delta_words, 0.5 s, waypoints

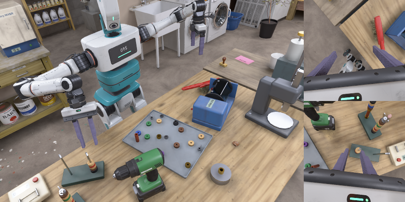R -318 652 539, 11 91 -41, -97 1 -24, 41. L 239 602 1230, 0 100 0, 20 0 -98, 128. Base. Camera 832, -6 64 77, 100 9 0

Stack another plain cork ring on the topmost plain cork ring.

R right 141 down 39 away 129 ccw 10 L right 0 B500500500
